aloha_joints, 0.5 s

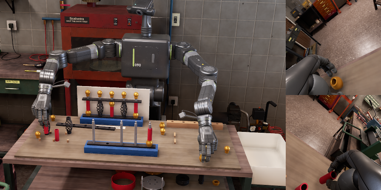R joints 83 54 -83 64 77 -49 13, 638 -433 1003, 6 0 -100, 100 0 6, 11, tips 15 34 125, 24 61 125, 6 59 126, -10 43 56, -22 42 51. L joints 80 26 -92 39 68 -43 34, 720 309 917, 4 1 -100, -98 -18 -4, 45, tips 16 -16 125, 23 -77 126, 6 -76 125, -10 -40 66, -22 -39 60. Torso joints 344. Base. Camera 2189 118 1755, -93 -6 -35, -7 100 3
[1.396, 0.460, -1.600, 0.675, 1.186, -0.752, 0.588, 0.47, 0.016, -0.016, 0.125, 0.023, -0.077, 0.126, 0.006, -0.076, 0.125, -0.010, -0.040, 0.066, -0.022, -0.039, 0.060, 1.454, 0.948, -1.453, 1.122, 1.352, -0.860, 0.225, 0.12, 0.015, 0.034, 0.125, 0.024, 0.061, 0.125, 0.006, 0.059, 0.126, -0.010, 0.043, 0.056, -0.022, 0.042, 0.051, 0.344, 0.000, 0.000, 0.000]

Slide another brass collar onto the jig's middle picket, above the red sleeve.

[1.390, 0.458, -1.599, 0.671, 1.182, -0.745, 0.590, 0.29, 0.015, -0.024, 0.125, 0.023, -0.065, 0.126, 0.006, -0.066, 0.125, -0.010, -0.041, 0.066, -0.021, -0.039, 0.059, 1.618, 0.816, -1.495, 1.254, 1.239, -1.044, 0.510, 0.00, 0.016, 0.046, 0.121, 0.023, 0.055, 0.123, 0.006, 0.053, 0.123, -0.010, 0.043, 0.056, -0.022, 0.042, 0.052, 0.342, 0.000, 0.000, 0.000]
